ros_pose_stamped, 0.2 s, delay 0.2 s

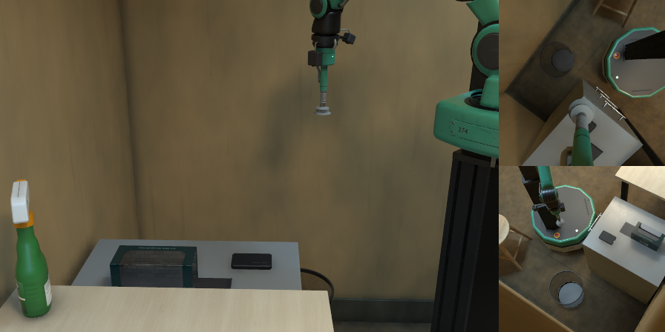R 22 -475 348, 0 0 -100, 0 100 0, 40. Camera 1130 452 736, -63 -69 -35, -74 68 0
pose: {position: {x: 0.0221, y: -0.4747, z: 0.3478}, orientation: {x: 0.000, y: 1.000, z: 0.002, w: 0.001}}
gripper: {position: 0.0400}

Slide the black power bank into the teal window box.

pose: {position: {x: 0.0223, y: -0.4755, z: 0.3052}, orientation: {x: 0.000, y: 1.000, z: 0.001, w: 0.000}}
